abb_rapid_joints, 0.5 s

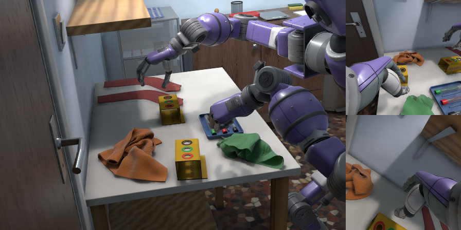R joints 123 92 -75 119 57 -63 51, 531 -428 930, 26 -8 -96, 92 -28 28, 57, tips 15 11 124, 21 83 125, 4 83 125, -12 83 122. L joints 99 23 -57 125 48 -84 83, 464 -95 894, -12 -52 -85, -98 22 0, 8, tips 15 -31 124, 15 -63 125, 6 -44 75, -10 -40 66. Torso joints 262. Base. Camera 984 823 1432, -34 -84 -43, -91 41 -8
T_ROB_R: MoveAbsJ [122.7,91.7,-74.9,118.9,56.6,-62.9,51.0], vmax, fine, tool0;
T_ROB_R: g_MoveTo 57.4;
T_ROB_R: Set_thumb [15.1,10.7,124.1];
T_ROB_R: Set_index [20.8,82.9,125.4];
T_ROB_R: Set_middle [4.1,83.2,125.1];
T_ROB_R: Set_ring [-12.4,83.4,121.7];
T_ROB_L: MoveAbsJ [99.1,22.8,-57.2,124.9,48.5,-83.7,82.8], vmax, fine, tool0;
T_ROB_L: g_MoveTo 7.6;
T_ROB_L: Set_thumb [15.0,-30.6,124.2];
T_ROB_L: Set_index [15.4,-62.7,125.3];
T_ROB_L: Set_middle [6.4,-43.7,74.6];
T_ROB_L: Set_ring [-9.9,-40.1,66.0];
Set_torso [261.7];
Set_base [0.0,0.0,0.0];

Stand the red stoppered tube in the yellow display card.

T_ROB_R: MoveAbsJ [122.8,91.5,-74.9,118.9,56.4,-63.1,51.2], vmax, fine, tool0;
T_ROB_R: g_MoveTo 57.6;
T_ROB_R: Set_thumb [15.4,10.2,124.1];
T_ROB_R: Set_index [20.8,83.3,125.2];
T_ROB_R: Set_middle [4.0,83.6,124.9];
T_ROB_R: Set_ring [-12.2,83.9,121.7];
T_ROB_L: MoveAbsJ [99.0,23.0,-57.1,124.8,48.6,-83.5,82.7], vmax, fine, tool0;
T_ROB_L: g_MoveTo 7.3;
T_ROB_L: Set_thumb [14.9,-30.9,124.8];
T_ROB_L: Set_index [15.2,-63.2,125.4];
T_ROB_L: Set_middle [6.3,-43.8,74.8];
T_ROB_L: Set_ring [-9.9,-40.3,66.6];
Set_base [-54.7,-62.0,-3.9];
